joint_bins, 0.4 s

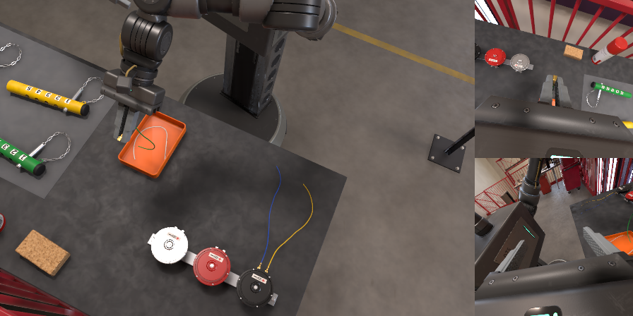R joints 84 37 -29 122 -64 42 -69, 353 -79 342, -31 88 -37, 95 26 -17, 110. L joints 137 11 -116 91 -73 5 -2, 647 150 290, 65 14 -75, 21 -98 0, 7. Torso joints 618. Base. Camera 841 525 1017, -38 -20 -90, -60 79 8

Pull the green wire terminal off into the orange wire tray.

128 128 128 128 128 128 128 255 121 120 123 132 132 121 144 0 128 128 128 128
